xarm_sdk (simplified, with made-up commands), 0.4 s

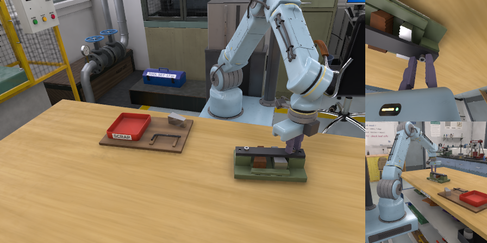R 507 287 81, 1 0 -100, -75 66 0, 19. Camera 1150 225 549, -78 -32 -53, -34 94 -7
arm.set_servo_cartesian([506.5, 286.9, 81.4, -179.7, 0.2, -131.4])
arm.set_gripper_position(229)

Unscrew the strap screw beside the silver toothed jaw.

arm.set_servo_cartesian([513.2, 290.0, 81.6, -179.8, 0.3, -184.7])
